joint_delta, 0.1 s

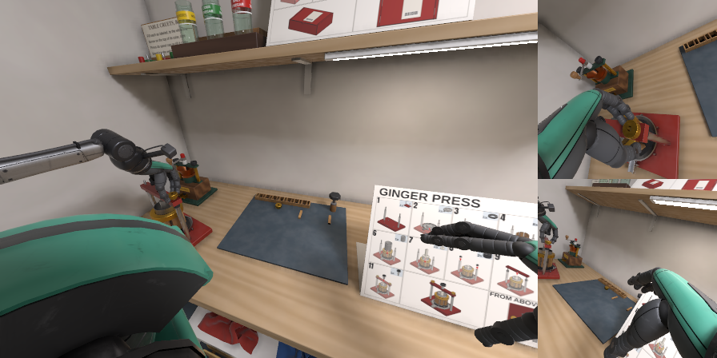R joints 66 65 -61 131 106 -29 -3, 374 0 272, -4 64 -77, 49 68 54, 96, tips 15 -12 123, 21 106 124, 4 106 125, -13 107 122, -28 104 102. L joints 78 144 -76 121 85 -55 32, 195 632 226, -1 -1 -100, -67 -74 1, 36, tips 15 -22 124, 24 -72 125, 6 -72 125, -10 -41 65, -22 -40 58. Torso joints 294. Base. Head 46 26. Camera 98 65 526, 59 65 -48, 71 -70 -5

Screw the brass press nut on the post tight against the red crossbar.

R500500501500501500500500 L455465539535372374849501t500500500m500500500r500500501l501500501 B500500500 E499500
